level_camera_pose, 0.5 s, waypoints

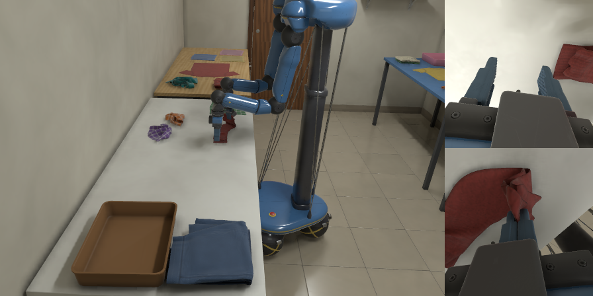R 61 876 2146, 11 99 13, 63 -17 76, 5. L -12 868 1847, 0 100 0, 7 0 100, 60. Base. Camera 950, 1 45 89, 100 -2 0
R515719787511599513563483576005 L497717712500600500507500600060 B500500500

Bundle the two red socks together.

R510722779511597523556475579003
